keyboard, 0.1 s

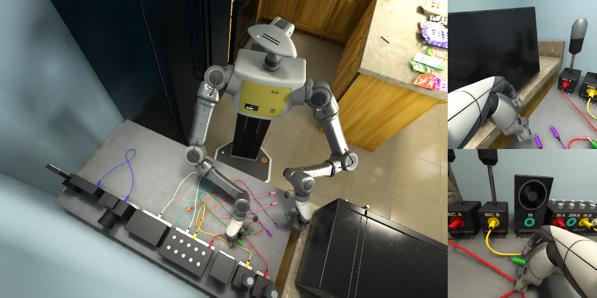R 130 1224 109, 34 86 -37, -75 0 -67, 13, tips 16 30 123, 18 72 123, 7 47 80, -11 43 72. L 364 1065 180, -31 93 -21, -57 0 82, 10, tips 17 -32 122, 18 -70 123, 7 -47 80, -11 -43 71. Base. Camera 1229, 3 88 47, 100 -4 0

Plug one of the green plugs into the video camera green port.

R> z2 L> x1
